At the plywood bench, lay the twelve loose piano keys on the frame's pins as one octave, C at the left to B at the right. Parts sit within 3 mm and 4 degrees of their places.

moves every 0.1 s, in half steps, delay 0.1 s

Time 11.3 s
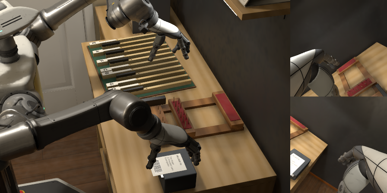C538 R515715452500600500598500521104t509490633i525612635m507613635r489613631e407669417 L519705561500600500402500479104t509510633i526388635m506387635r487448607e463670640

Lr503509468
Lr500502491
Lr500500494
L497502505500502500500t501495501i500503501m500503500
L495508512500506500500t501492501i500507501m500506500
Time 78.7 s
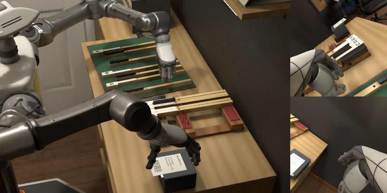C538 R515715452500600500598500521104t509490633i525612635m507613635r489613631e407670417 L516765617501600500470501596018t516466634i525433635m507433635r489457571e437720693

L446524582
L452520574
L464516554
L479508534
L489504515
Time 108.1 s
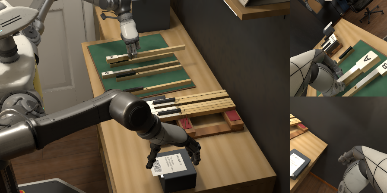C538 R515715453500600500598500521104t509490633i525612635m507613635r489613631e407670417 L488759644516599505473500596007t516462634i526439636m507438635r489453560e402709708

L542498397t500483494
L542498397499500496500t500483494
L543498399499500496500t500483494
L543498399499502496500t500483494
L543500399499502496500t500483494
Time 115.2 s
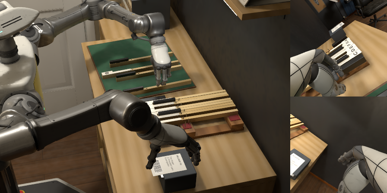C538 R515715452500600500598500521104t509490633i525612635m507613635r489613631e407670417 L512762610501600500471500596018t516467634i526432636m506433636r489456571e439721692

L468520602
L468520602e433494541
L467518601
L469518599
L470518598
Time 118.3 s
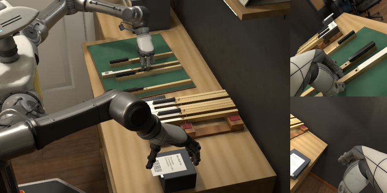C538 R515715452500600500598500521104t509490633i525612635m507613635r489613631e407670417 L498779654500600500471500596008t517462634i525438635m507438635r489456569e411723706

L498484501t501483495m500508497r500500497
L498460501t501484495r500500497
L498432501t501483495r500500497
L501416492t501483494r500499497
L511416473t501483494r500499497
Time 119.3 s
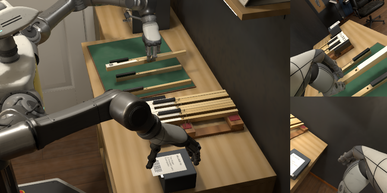C538 R515715453500600500598500521104t509490633i525612635m507613635r489613631e407670417 L508757636500600499472500596007t517462634i525438636m507438635r489454561e428717699

L544498406499502498500t501484494e577510451
L545498405497502497500t501484494e574510448
L545498405t500484495e572506445
L545498405499502496500t500484495
L545498405t500484495
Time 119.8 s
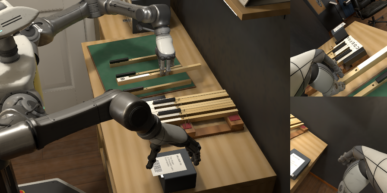C538 R515715452500600500598500521104t509490633i525612635m507613635r489613631e407670417 L520757609500600499474501597007t516462634i525438636m507438635r489453560e448719684

L545498405499502498500t500483495
L545500407499502498500t500483495
L547498406499502496500t500483494
L545498407499502496500t500483494e553496419
L544498406497502497500t500483494
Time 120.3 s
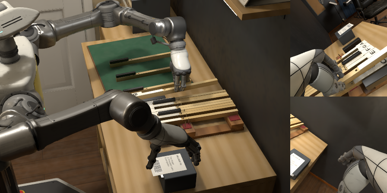C538 R515715452500600500598500521104t509490633i525612635m507613635r489613631e407670417 L534757583501600499477502597007t516462634i525438636m507438635r489453560e466719663

L545498407t500484494
L545500410499502496500t500484494
L540504417t500484494
L533508431t500484494
L523510452t500484495
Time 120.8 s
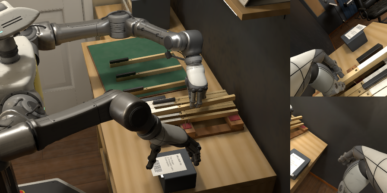C538 R515715452500600500598500521104t509490633i525612635m507613635r489613631e407670417 L546758558502600498478502598007t516462634i525438636m507438635r489453560e476719638

L514508473t500484495
L505504491t500484495
Lt499484494e502496493
Lt499484494
Lt499484494
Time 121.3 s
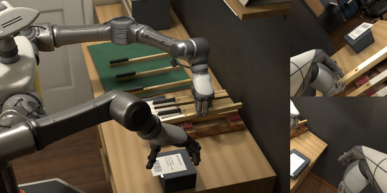C538 R515715452500600500598500521104t509490633i525612635m507613635r489613631e407669417 L549759553503600498478503598007t516462634i525438636m507438635r489453560e477718634

L496500501t499484495
L496500501499502498500t499484495
L497502500499504498500t499484495
L498502501t499484495
L497504503t499484495
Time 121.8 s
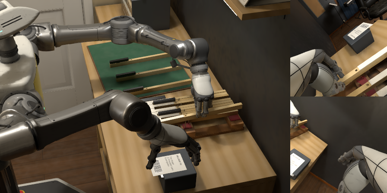C538 R515715452500600500598500521104t509490633i525612635m507613635r489613631e407669417 L549760552503600497480503598008t516462634i525438636m507439635r489453560e477719633

L496506501t499484495
L496508501t499484494
L496508501t499484494
L498508501t499484494
L498508501t499484495
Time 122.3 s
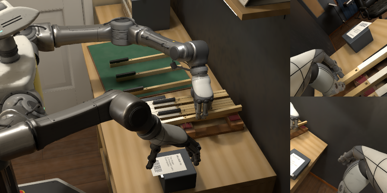C538 R515715452500600500598500521104t509490633i525612635m507613635r489613631e407669417 L548763552503600497480503598007t516462634i525438636m507439635r489453560e477721634

L498510501500502500500t499484495
L497510500t499484495m499508496
L496508501t499484495i499508497
L497508503t498484495
L497510503t498484495
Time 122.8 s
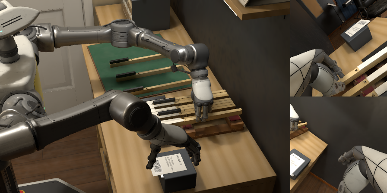C538 R515715452500600500598500521104t509490633i525612635m507613635r489613631e407669417 L549766552503600497481503598008t516462634i525439635m506439634r489453560e476723633

L497510503t498483494m500507497
L498508501t498483494
L498506501t498483494
Lt498484495
Lt498484495
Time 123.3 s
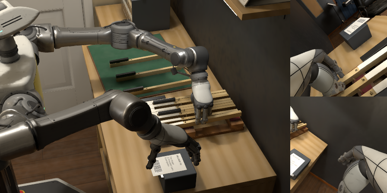C538 R515715452500600500598500521104t509490633i525612635m507613635r489613631e407669417 L549769552503600497481503598007t516462634i526438635m507439635r489453560e476724633

L496498501t498484495
Lt498484494
Lt498488497i499506498m500505498
Lt499497499i500502499m500502499
Lt500501500i500499500m500499500
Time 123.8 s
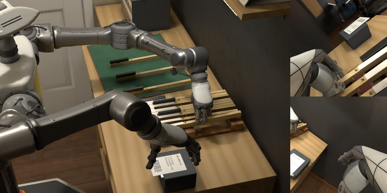C538 R515715452500600500598500521104t509490633i525612635m507613635r489613631e407669417 L549769552503600497481503598008t516463635i526438635m507439635r489453560e476724633

hold
Lt500501500i500499500m500499500
Li500499500m500499500
Lt500503500i500496500m500496500
Lt499504500m500497500
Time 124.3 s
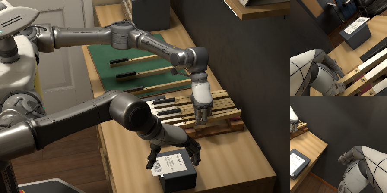C538 R515715452500600500598500521104t509490633i525612635m507613635r489613631e407669417 L549769552503600497481503598012t516464635i526436636m507436635r489453560e476724633

hold
Lt499504500
L497494503t499504500
L498480504
L494464508t499504500
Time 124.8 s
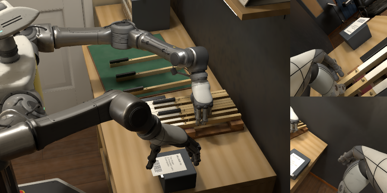C538 R515715452500600500598500521104t509490633i525612635m507613635r489613631e407669417 L549767552503600497481503598019t515468634i526433636m507434635r489453560e476724633

L474454525500498500500t500500501r500501503
L453456547501496502500t500498500m500499500r500501505e484478565
Re509506498 L436472567501494502500t501497500r500501506e472484591
L426490577500494503500r500501506e463498599
Re509508498 L423500580501494504500r500501505e456504597
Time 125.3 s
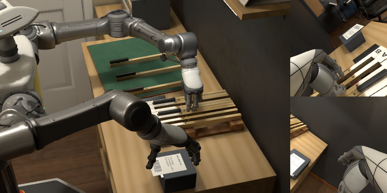C538 R515715452500600500598500521104t509490633i525612635m507613635r489613631e407669417 L536759566503600498477503597018t516467634i526433636m507433635r489454567e470720654

L422500581501494504500t500499500r500502504e449498595
L422504581501494504500r500502503e445506587
L422502581501496504500e440500584
L422512581501496504500e435500581
Re507504499 L423518580e431508573
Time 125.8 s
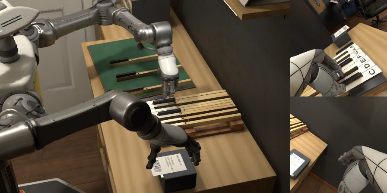C538 R515716452500600500598500521104t509490633i525612635m507613635r489613631e407671417 L515761587502600499471501596017t516466634i526433636m507433635r489457571e453719679

L425522579
L425528579501500504500
L425532576
L433528569
L448522554
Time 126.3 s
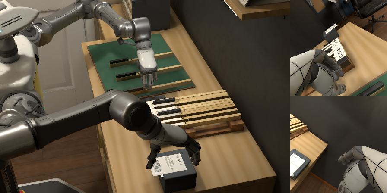C538 R515715452500600500598500521104t509490633i525612635m507613635r489613631e407670417 L496768608501600500471501596017t516466634i526433636m507433635r489457571e432721697

L466514534
L484506516
hold
hold
hold
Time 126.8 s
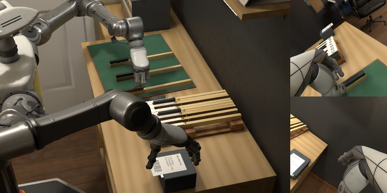C538 R515715452500600500598500521104t509490633i525612635m507613635r489613631e407670417 L492770612500600500471500596017t516466634i526433636m507433635r489457571e426721700

L497508500
L497518500
L498520501
L498520501
L496518501
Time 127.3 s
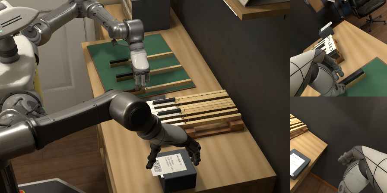C538 R515715452500600500598500521104t509490633i525612635m507613635r489613631e407670417 L492774612500600500471500596017t516466634i526433636m507433635r489457571e426724700

L496514501
L498508501
hold
hold
Lt500498500i500503500m500501500
Lt501495500i500506500m500504500
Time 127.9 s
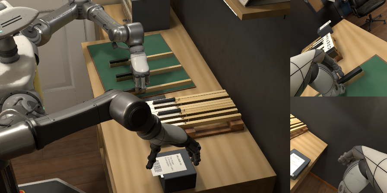C538 R515715452500600500598500521104t509490633i525612635m507613635r489613631e407670417 L492776612500600500471500596017t516466634i526433636m507433635r489457571e426725700

hold
Lt501495500i500506500m500504500
Lt500500499i500502499m500505500
hold
Lt500497499i499503499m499500500
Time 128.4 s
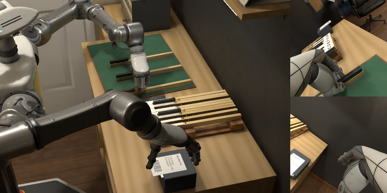C538 R515715452500600500598500521104t509490633i525612635m507613635r489613631e407670417 L492776612500600500471500596009t516464634i526439635m507439636r489457571e426725700

Lt501489498i499505499m500501499r500500499
Lt502483496i498508498m500504498r500500497
Lt502480493i498510496m500507496
L497496500t502482494i498511496m499508496r500500497
L497482500t502483494i498512496r500500497
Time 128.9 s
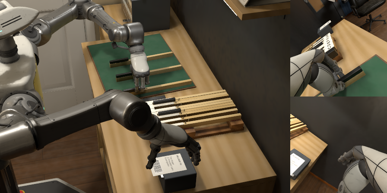C538 R515715452500600500598500521104t509490633i525612635m507613635r489613631e407670417 L492776612500600500471500596006t517461634i526439636m507438635r489457568e426725700

L498464501t501483494r500500497e501476502
L498438501t502483494i497511496r500500497e504462499
Re503496500 L500418494502500499500t502482494r500499497e509456495
L515420472500500497500t502482494r500499497
L530440446499502496500t502482494r500499497
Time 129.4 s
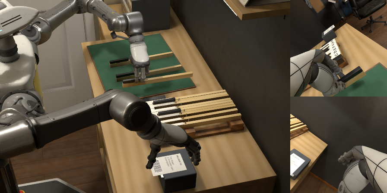C538 R515715452500600500598500521104t509490633i525612635m507613635r489613631e407669418 L493760609501600500471500596006t517462634i526440636m506439635r489456563e429716698

L546466425500504494500t501482494
L555488413501504492500t501482494r500499498
L555498407501504492500t501482494
L554498405499504493500t501482494m500507497r500498499e580508430
L554498408499504490500t501482494e572506424
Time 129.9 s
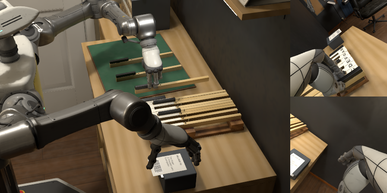C538 R515715452500600500598500521104t509490633i525612635m507613635r489613631e407669418 L508756586505600501475501597006t516462634i526440636m506439635r489454561e451717681

L554498408499506490500t501482494e566506424
L555498407499506490500t501482494e563504416
L555498407499504490500t501482494
L552502415499502490500t501482494
L545506426499502493500t501482494
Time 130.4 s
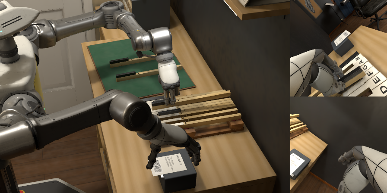C538 R515715452500600500598500521104t509490633i525612635m507613635r489613631e407669418 L524756560512599501479502598006t516462634i526440636m507439635r489453560e468718659

L533510446498502494500t501482494
L520512465t501482494
L508506485t501482494
Lt501482494
Lt501482494
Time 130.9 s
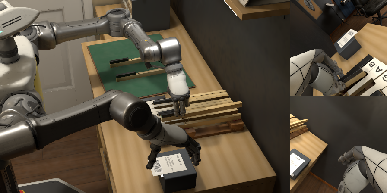C538 R515715452500600500598500521104t509490633i525612635m507613635r489613631e407669418 L529758551514599500480503598006t516462634i526440636m507439635r489453560e472719650

Lt501482494
L498500501499498498500t501482494i498511496
L500502503497492497500t501482494
L500506503495488497500t500482494
L498508501496492498500t500482494
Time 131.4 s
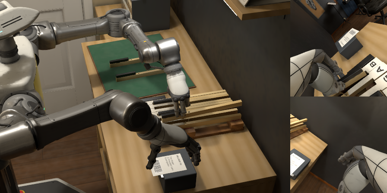C538 R515715452500600500598500521104t509490633i525612635m507613635r489613631e407669418 L530759551516599498475506597006t516462634i526440636m507439635r489453560e471721651

L497508503t500482494
L497508500t500482494
L497510500t500482494
L496510501t500482494
L497508503t500482494
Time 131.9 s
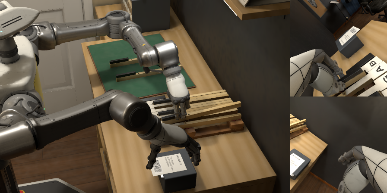C538 R515715452500600500598500521104t509490633i525612635m507613635r489613631e407669418 L530762551516599498474506596006t516462635i526440636m507439635r489453560e471723651

L498508501t500482494
L498508501498500501500t500482494
L500510503498500504500t500483494
L500508503498500504500t500483494
L500508503498500504500t500483494e502500496
